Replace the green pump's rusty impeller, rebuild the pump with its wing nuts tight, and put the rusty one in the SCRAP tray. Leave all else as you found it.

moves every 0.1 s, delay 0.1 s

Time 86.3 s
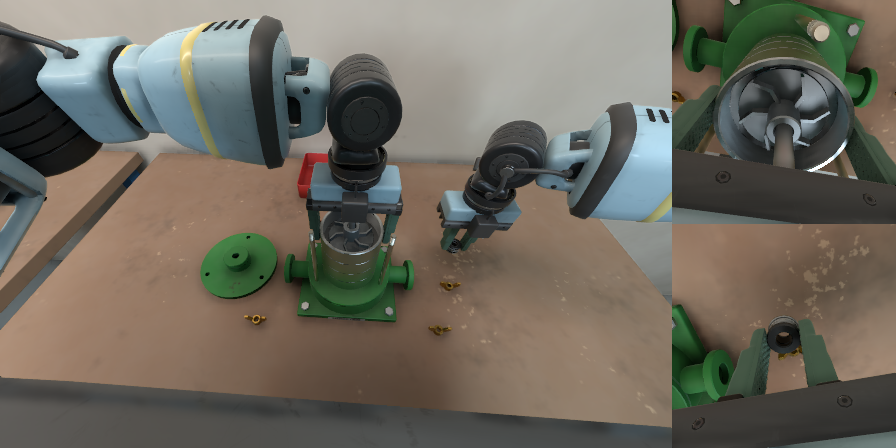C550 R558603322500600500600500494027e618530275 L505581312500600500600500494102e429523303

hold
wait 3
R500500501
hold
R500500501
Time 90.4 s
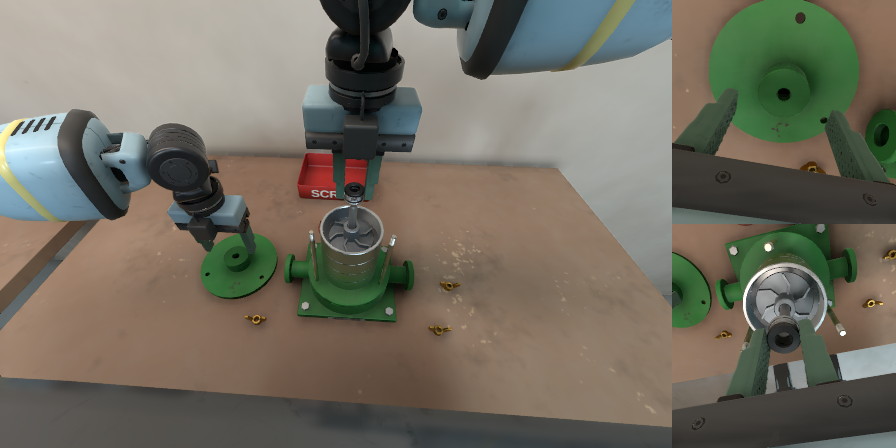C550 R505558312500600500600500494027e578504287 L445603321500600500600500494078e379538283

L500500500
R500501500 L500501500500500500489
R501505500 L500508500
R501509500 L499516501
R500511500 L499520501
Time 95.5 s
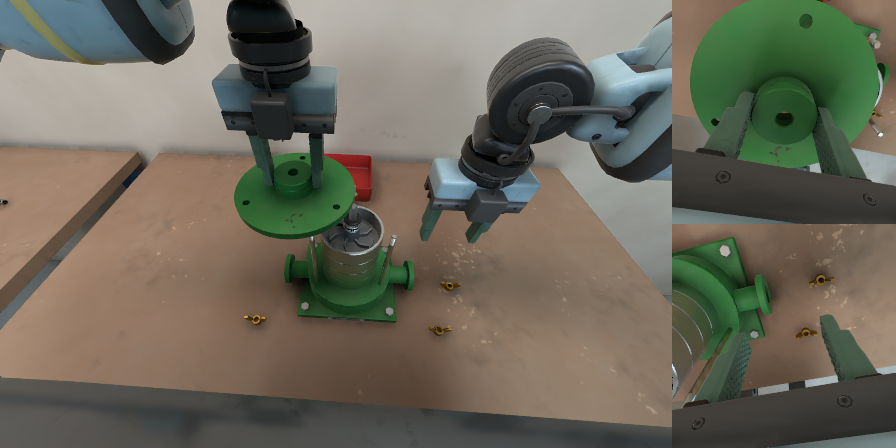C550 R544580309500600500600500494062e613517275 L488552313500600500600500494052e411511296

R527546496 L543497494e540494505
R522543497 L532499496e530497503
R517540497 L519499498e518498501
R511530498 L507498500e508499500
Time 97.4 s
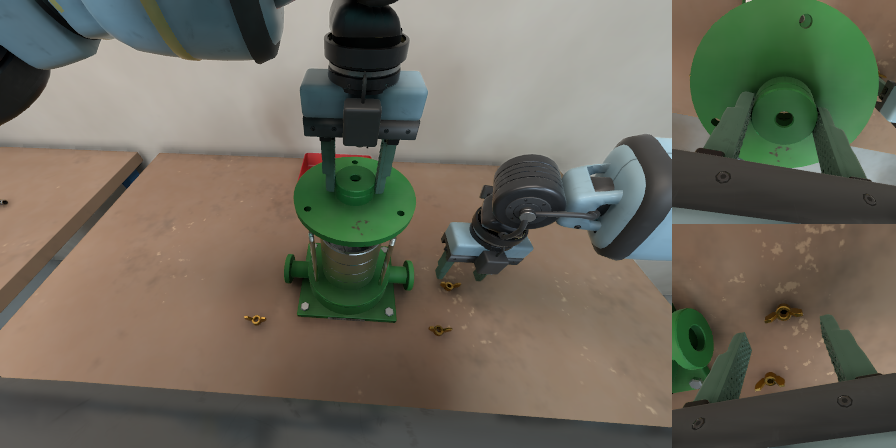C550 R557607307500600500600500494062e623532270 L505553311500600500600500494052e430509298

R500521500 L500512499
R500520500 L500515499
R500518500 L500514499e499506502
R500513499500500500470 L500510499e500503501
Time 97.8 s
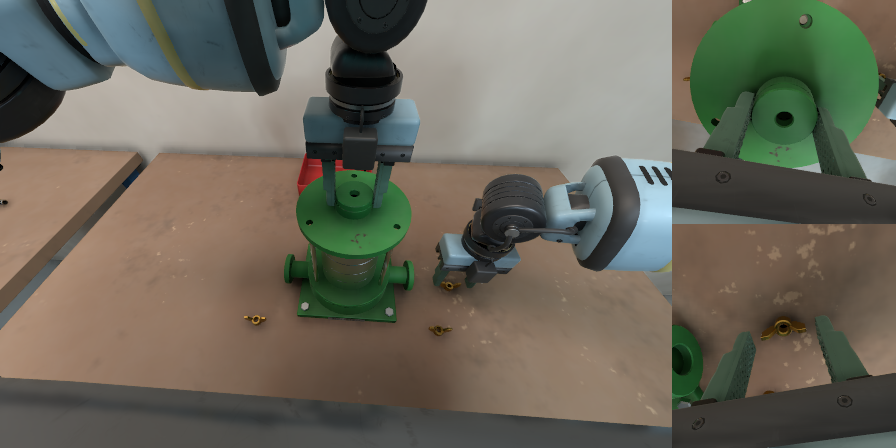C550 R557617307500600500600500493054e622537271 L505561311500600500600500494052e429513300

R500507499 L500509498e500503501
R500503500 L500511499e500506502
L500510500e500506502
L500506499e500503501
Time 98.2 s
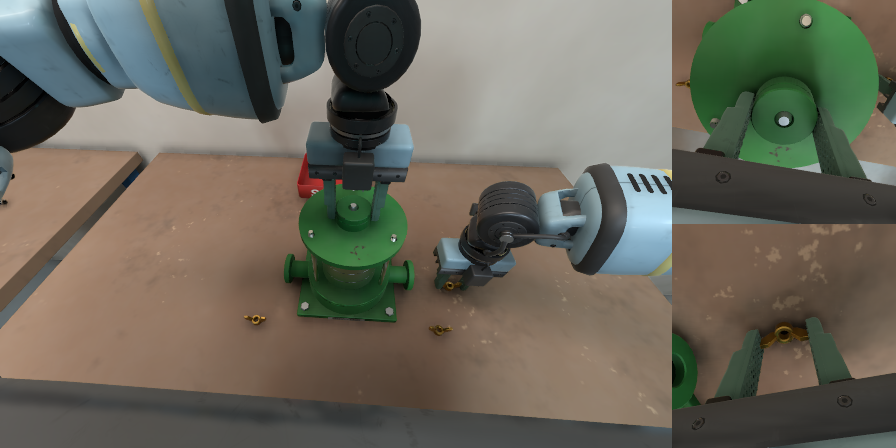C550 R558618307500600500600500493039e622537272 L505567311500600500600500494052e429515301

R500499499 L500500499
R500494499
R500484500e501491498
R500477500e503486496
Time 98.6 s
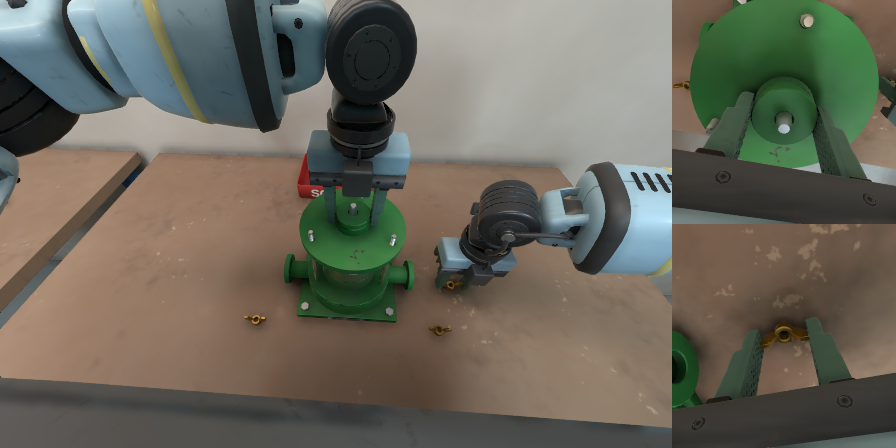C550 R557616307500600500600500493039e622537271 L505569311500600500600500494052e429516301

R500471499e503485495
R500469499e503486495
R500475500e501488497
R500484499
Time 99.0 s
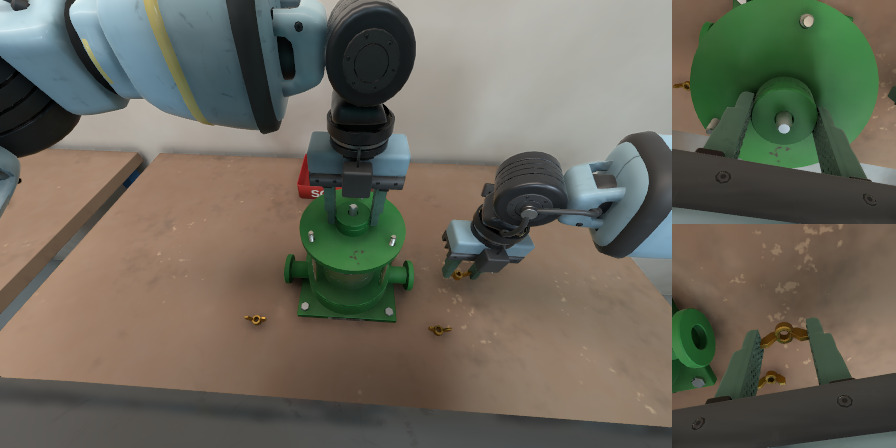C550 R558604307500600500600500493039e623531270 L505569311500600500600500493052e428516301

R500492499
R500497500
hold
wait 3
L500502500500500500526
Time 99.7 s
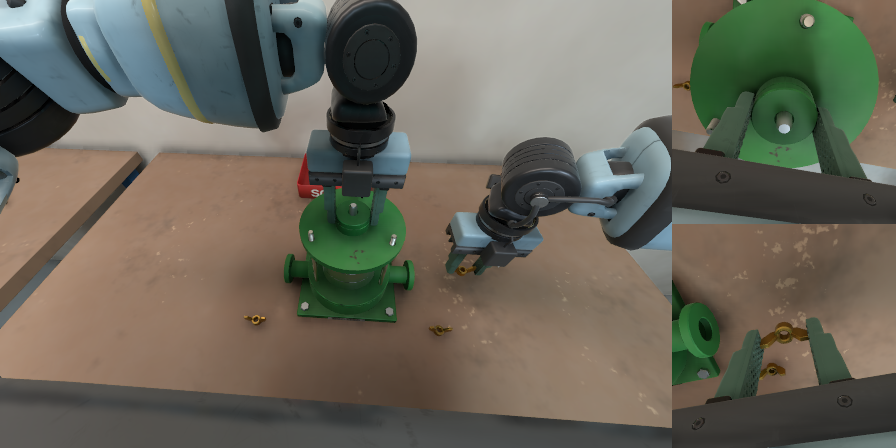C550 R558601307500600500600500493039e623529269 L505569311500600500600500493052e429516301

hold
L499501500
R499499500 L500498500
R497493501 L500492500
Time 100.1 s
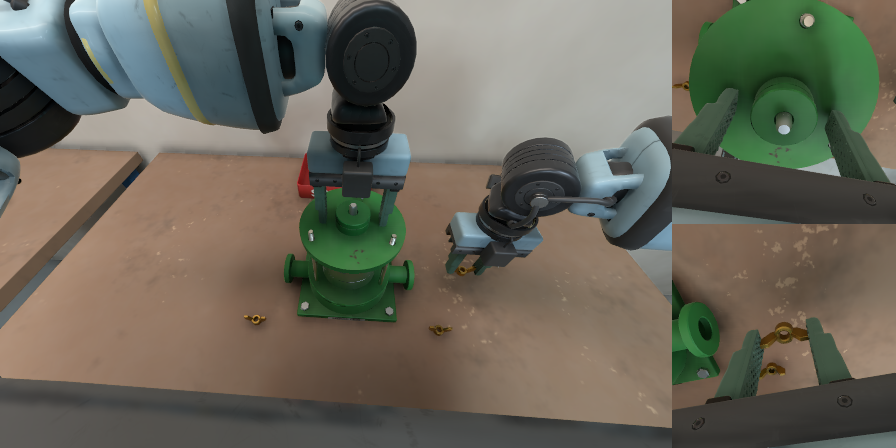C550 R558601307500600500600500493039e623529269 L505569311500600500600500493078e428516301

R494486503 L500485500
R488474506 L498479500
R482463509 L494476499500500500484e497486495
R477457513 L484480499e486487494
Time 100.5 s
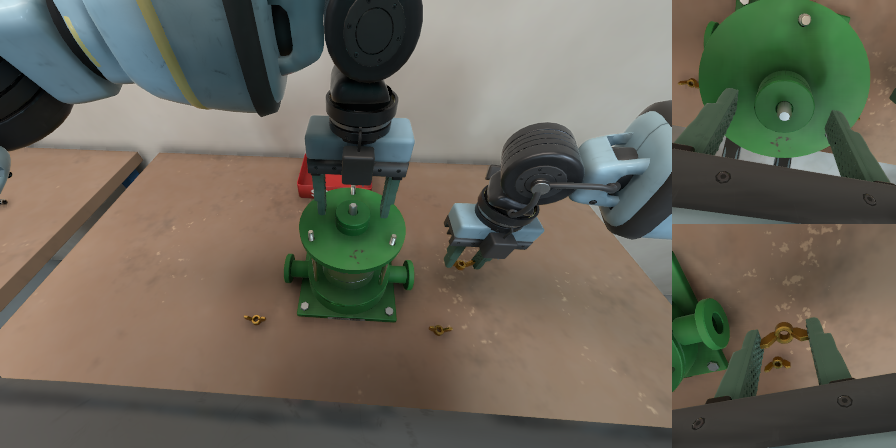C550 R555595308500600500600500493039e621526271 L505563311500600500600500493078e428514300

R474456515 L473487498
R470458517 L461494493
R466460519 L453499487
R463465520e463480518 L450507481
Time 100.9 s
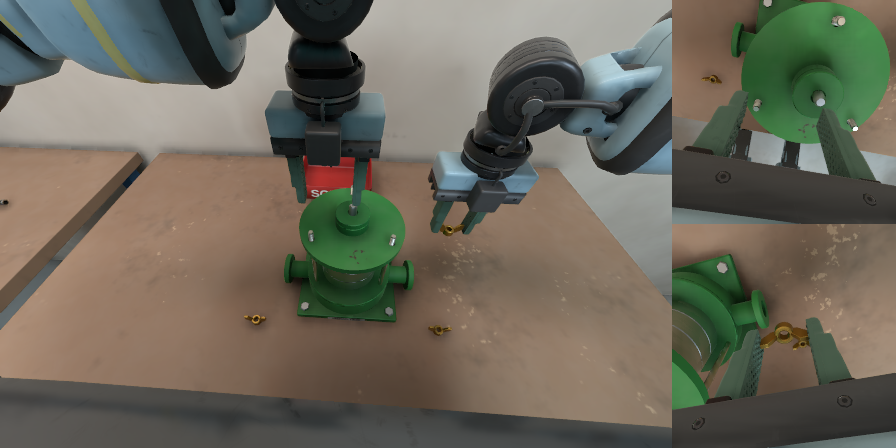C550 R544577315500600500600500493039e611518277 L494557309500600500600500493062e418511298

R460469520e459480517 L453516477
R456475519 L458526476
R453481519 L464533476e462515485
R453491516 L471541478
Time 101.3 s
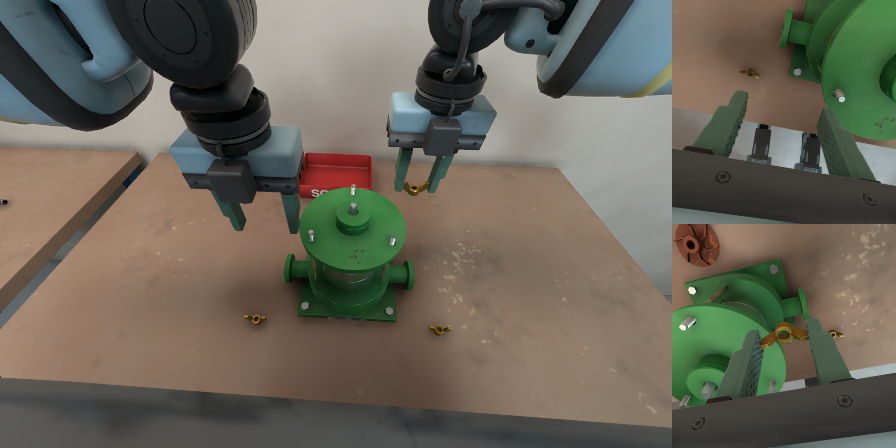C550 R526563323500600500600500493039e594510285 L474563300501600501600499494062e397516292

R456498511501499500500 L477546481
R467504506 L483550485
R480504504 L487551488
R491502502 L492551491e495526500
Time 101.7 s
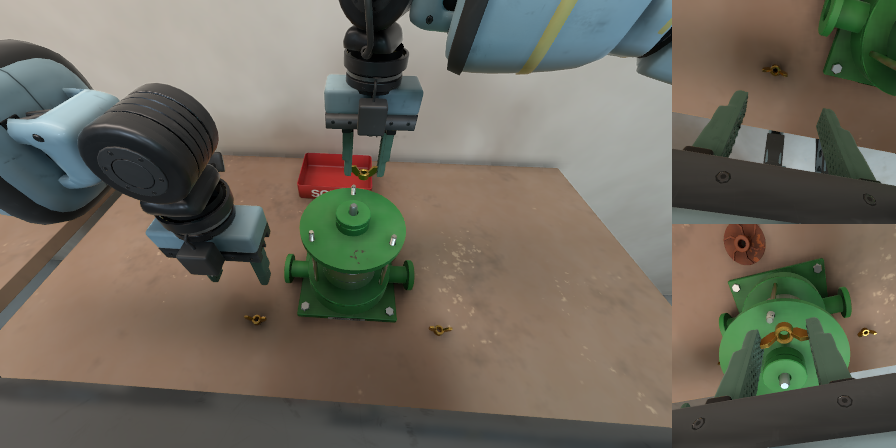C550 R508562328500600500600500494039e576510290 L464583292500600500600500494062e387526288

Re498498500 L496547495e497522502
L498534498
L499521499
L500511499
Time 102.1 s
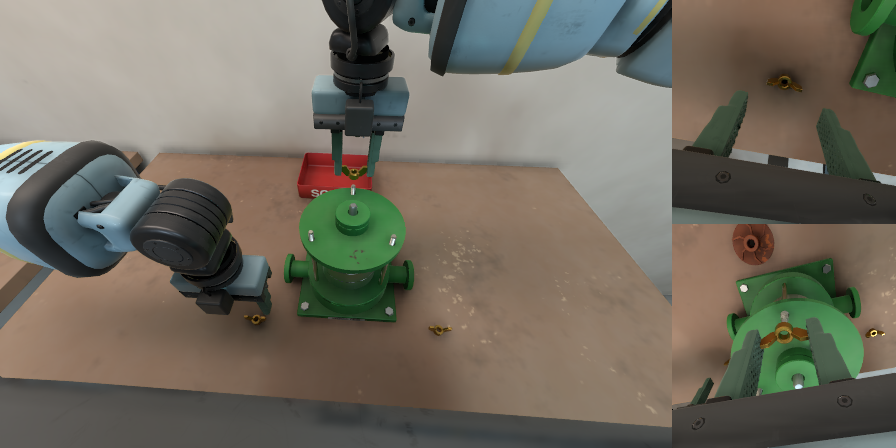C550 R506562329500600500600500494039e573509291 L461603290500600500600500494062e385536288

hold
hold
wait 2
L500500501
R500501500
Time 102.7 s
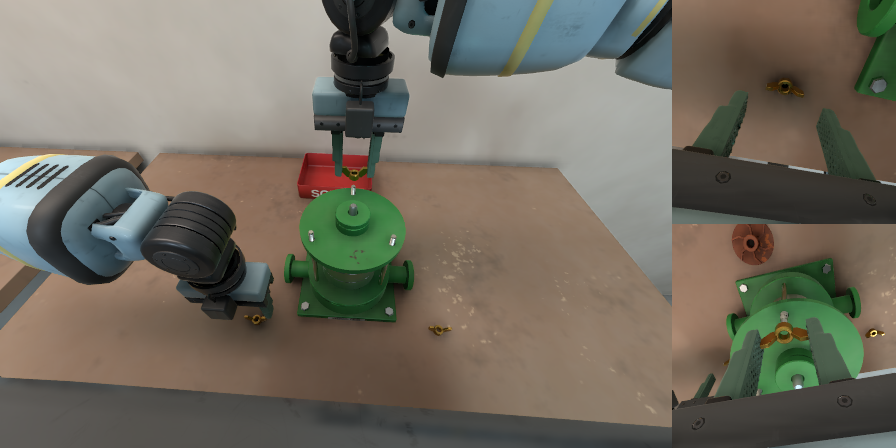C550 R506562329500600500600500494039e573510291 L461605290500600500600500494062e385538288

L500500501
hold
hold
hold
R501504501
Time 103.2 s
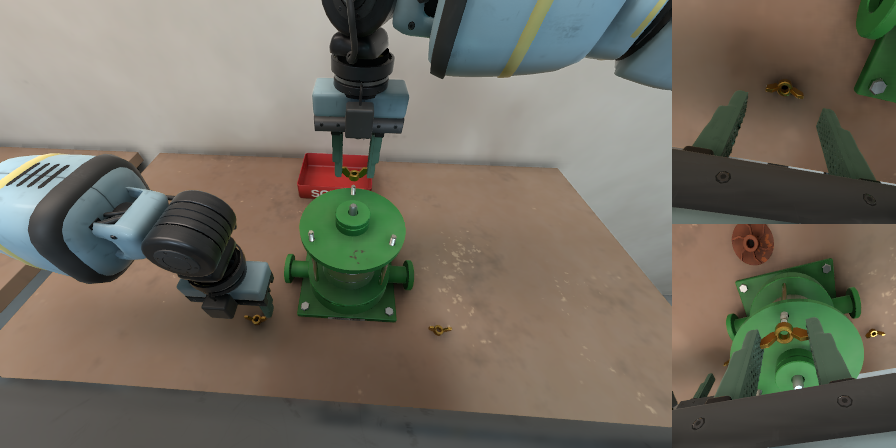C550 R506563329500600500600500494039e573510291 L461605290500600500600500494062e385538288

R501509501
R500513500
R500513500
R500512500
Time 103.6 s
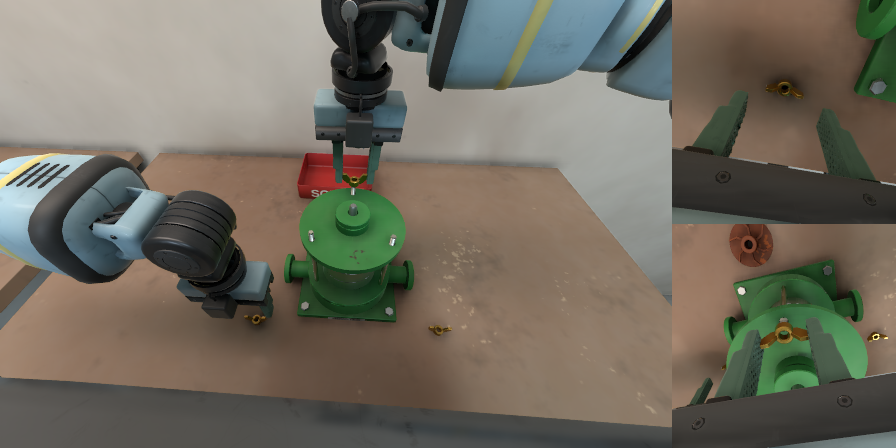C550 R506567329500600500600500494039e574511291 L461605290500600500600500494062e385538288

R500510500
R500506500
hold
hold
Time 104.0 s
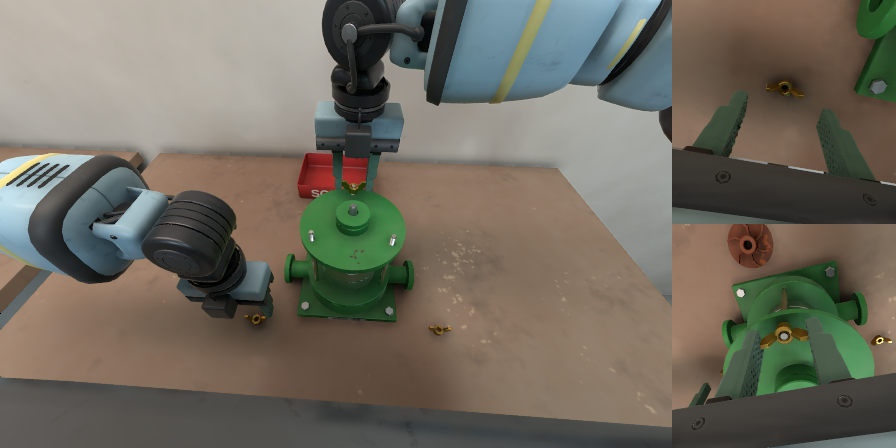C550 R506570329500600500600500494039e574513292 L461605290500600500600500494062e385538288

R500501500500500500513 L500509501500499500492
R500500500 L500518501
R500499500 L500522501
R500497499 L500521501
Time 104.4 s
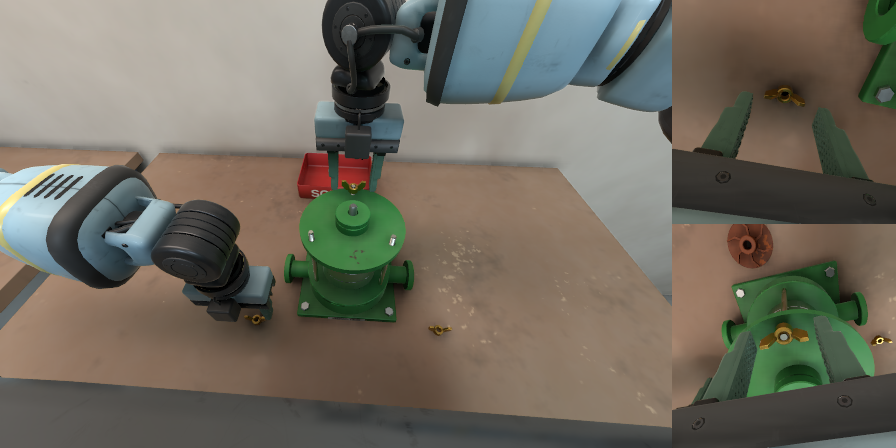C550 R506570329500600500600500494052e574513292 L461610290500600500600500495054e385540288

R501497492 L501518500
R503498485 L500515499500500500470
R509499488 L500509500
R513499497
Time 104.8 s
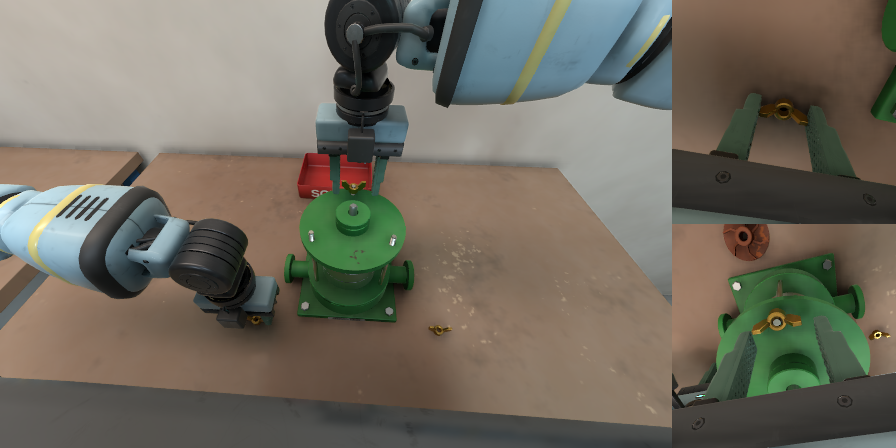C550 R507569325500600500600500494052e576512291 L461617290500600500600500495040e386545289

R509499513 L500503500
R503500527499498500500
R509500528500497500500e494503502 L500499500e502495501
R519501519500498500500 L500494500
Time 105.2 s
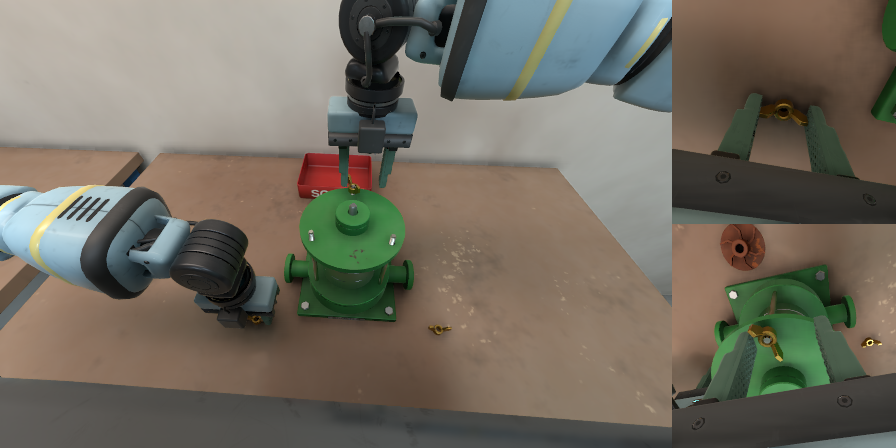C550 R510569331500600500600500496052e578514292 L461617290500600500600500495039e386545289

R523500499500498500500 L501484500
R520500482500498500500 L501476500
R507500472500497500500 L500471500
R493500472500497499500 L500470500
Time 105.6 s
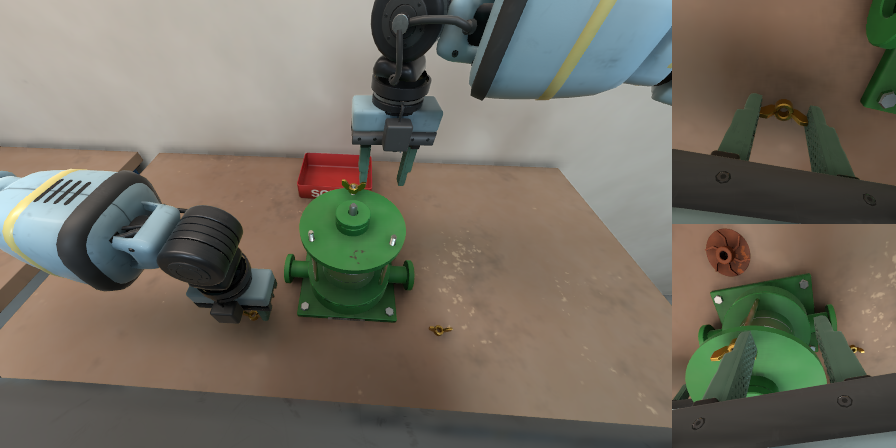C550 R518568329499600500600501499052e584513290 L461610290500600500600500495039e385541289

R480500484500497499500 L500475500
R475500501500497500500 L499484500
R481500519499497500500 L499493500
R491500529499497500500e479503506
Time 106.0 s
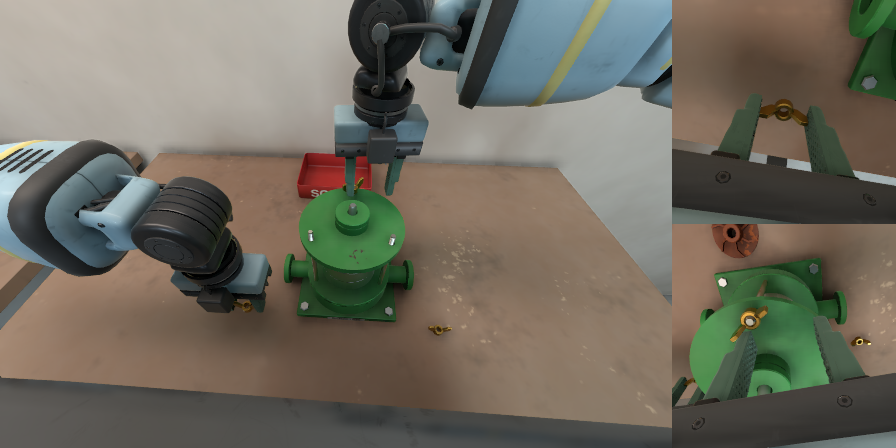C550 R510568327500600500600500504052e579513291 L461600290500600500600500495039e384535288

R506500529501498501500
R519501519501498501500
R524501500500498500500
R521501483500498500500
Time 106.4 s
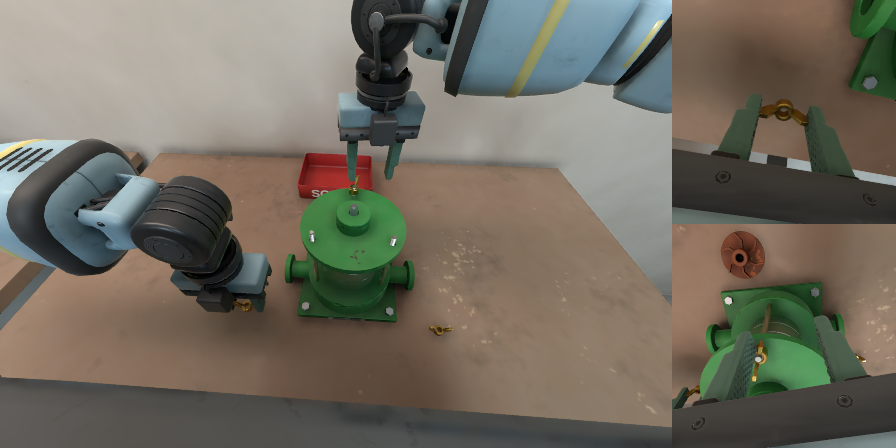C550 R514569334500600500600501507053e578514291 L461601290500600500600500495039e385535288

R508500472500497500500
R494500471500497499500
R481500484500497499500
R475500502500497500500
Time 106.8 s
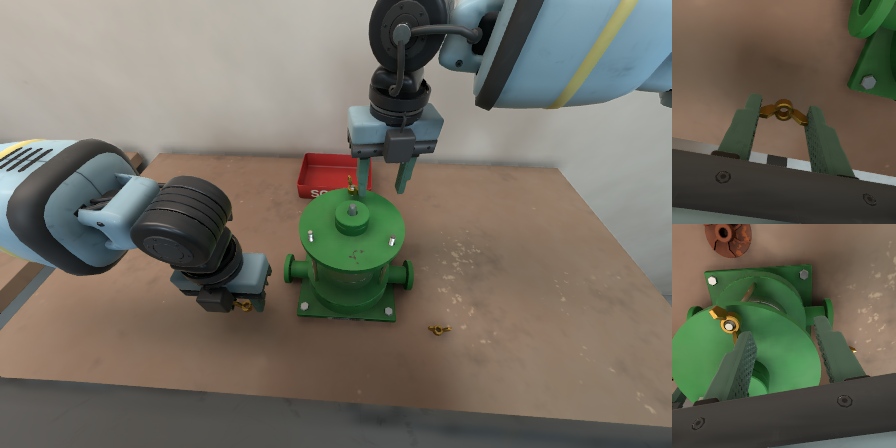C550 R516569325500600500599500511052e585514289 L461601290500600500600500495039e384535288

R480500519500497500500
R490500529500497500500e478503506
R506500529500498501500e491502503
R519500520500498501500
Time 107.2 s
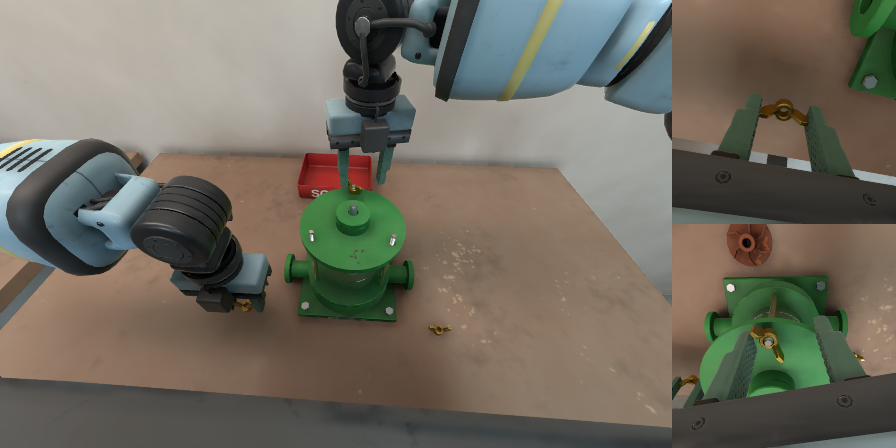C550 R510569332500600500599500515052e577514292 L461601290500600500600500495039e385535288

R524500500501498500500
R522501483501498500500
R509501473500497500500
R494501472499497499500
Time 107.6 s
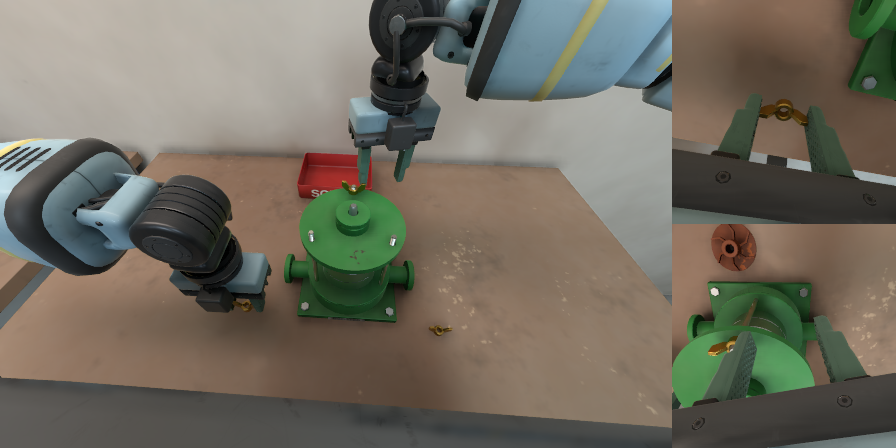C550 R518569331499600501598501518052e583514290 L461600290500600500600500495039e385535288

R481500484500497499500
R475500501500497500500
R479500518499497501500
R489500529499497501500
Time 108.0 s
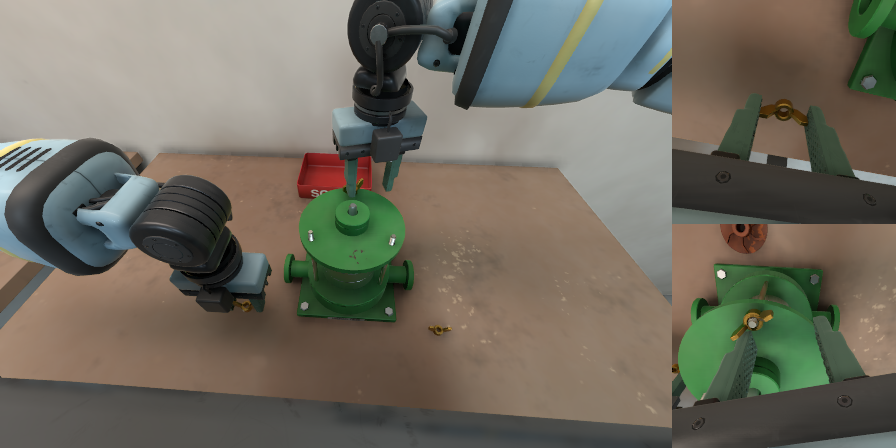C550 R511569327500600500597500523051e581514291 L461600290500600500600500495039e385535288

R505500529501498500500
R518500519501498500500
R524500500500498500500e521497494
R523501484500498500500
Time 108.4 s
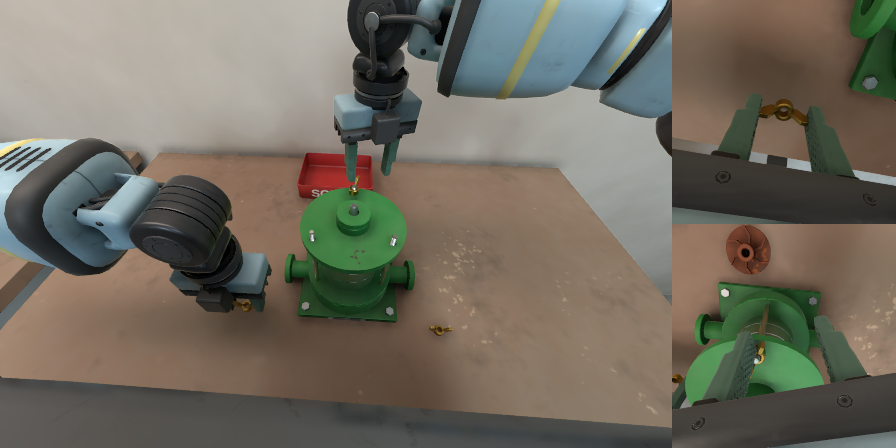C550 R514569336500600500597500526053e577516292 L461601290500600500600500495039e385535288

R510501473500497500500
R496501472500497500500
R482499485500497500500
R476500500
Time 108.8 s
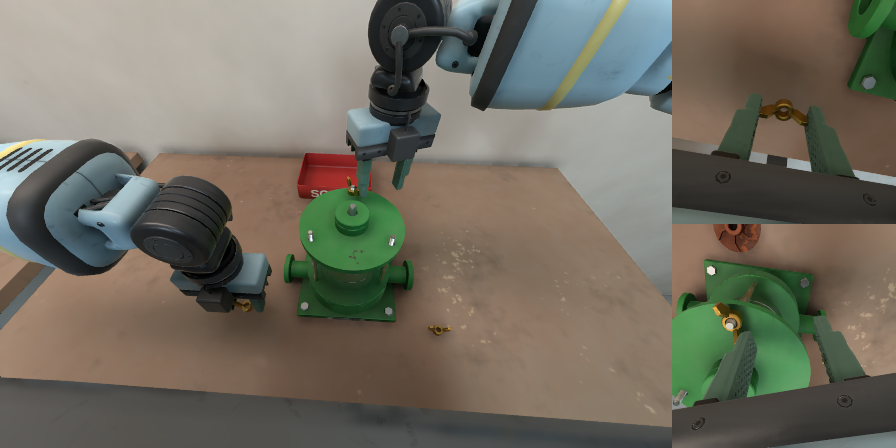C550 R515570326500600500595500530051e583515290 L461601290500600500600500495039e384535288

R481500505500499500500
R491500502500499500500
hold
hold
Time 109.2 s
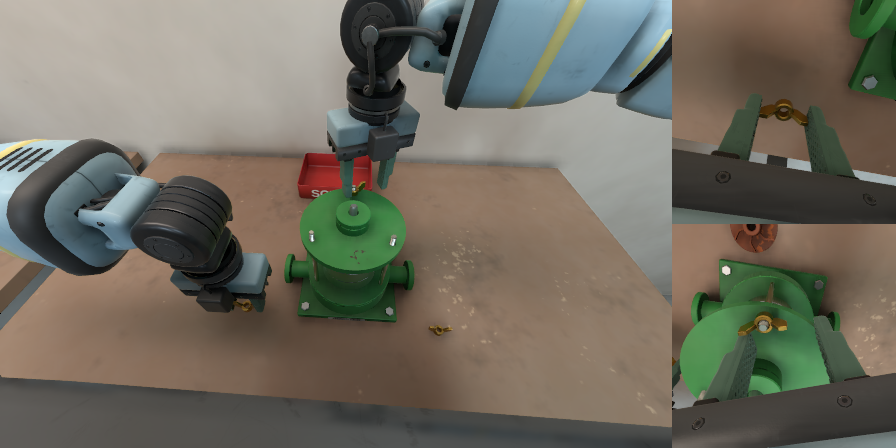C550 R510570327500600500595500532052e579515291 L461601290500600500600500495039e385535288

R494501497500501500500
R488503495500502500500
R488504502500503500500
R493503510500503500472
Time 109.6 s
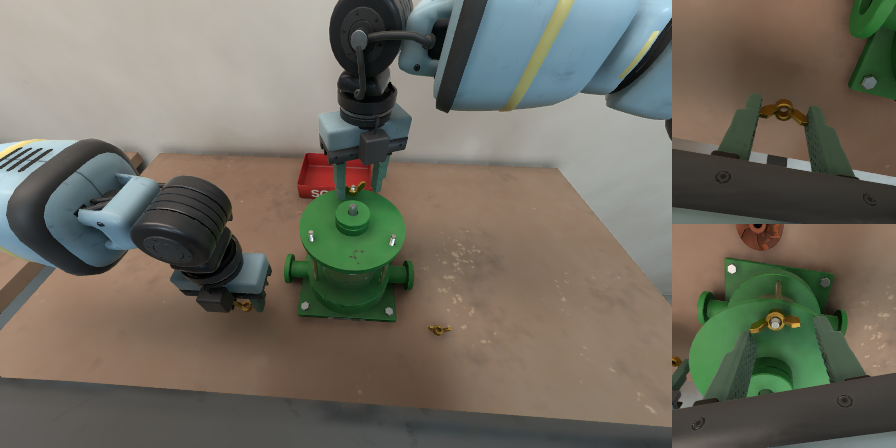C550 R507570326500600500595500530052e577515292 L461601290500600500600500495039e385535288

R497503508
hold
hold
R500501501
hold
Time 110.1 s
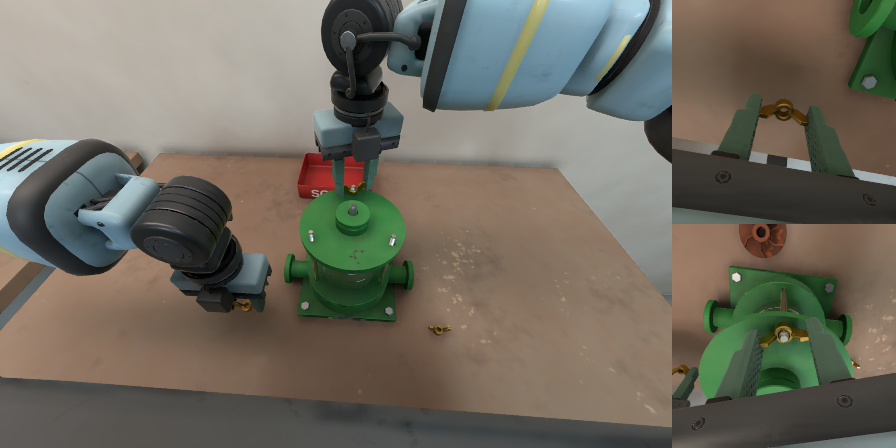C550 R506571329500600500596500528039e574516293 L461601290500600500600500495039e385535288

R500502501500503501500
R500502501500517501500e501495498
R500502501500531500500
R500502501500538500500
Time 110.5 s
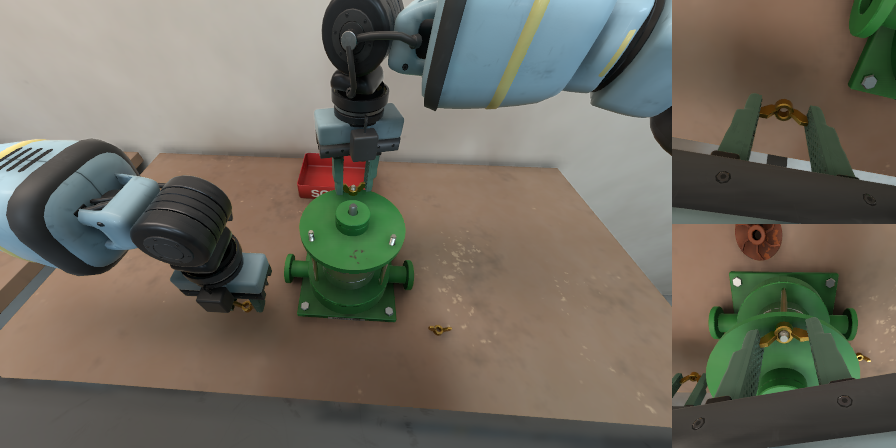C550 R506571329500600500599500512039e574515293 L461601290500600500600500495039e385535288

R500502501500539500500
R500502501500533500500
R500502501501524500500
R500502501501514500500
